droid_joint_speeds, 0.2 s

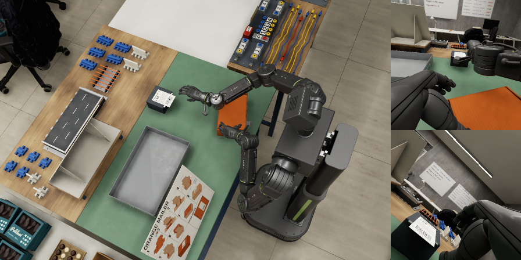R joints 57 29 -79 83 -24 -52 95, 699 -104 137, 70 0 -71, 71 0 70, 50, tips 12 8 104, 18 71 105, 3 71 105, -10 71 102, -23 73 92. L joints 13 18 -54 135 -10 -80 95, 399 -44 150, 24 -68 -69, -95 -32 0, 81, tips 13 10 103, 18 -89 104, 3 -89 105, -11 -90 102, -24 -88 86. Torso joints 783. Base. Camera 87 704 1853, 25 -34 -91, -90 -44 -8

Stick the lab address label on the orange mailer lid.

[-0.01, 0.02, 0.00, 0.03, 0.00, -0.01, 0.00, 0.37, 0.000, 0.000, 0.000, 0.000, 0.000, 0.000, 0.000, 0.000, 0.000, 0.000, 0.000, 0.000, 0.000, 0.000, 0.000, 0.00, -0.02, -0.02, 0.01, -0.03, -0.02, 0.00, 0.00, 0.000, 0.000, 0.000, 0.000, 0.000, 0.000, 0.000, 0.000, 0.000, 0.000, 0.000, 0.000, 0.000, 0.000, 0.000, 0.000, 0.078, 0.145, -0.04]
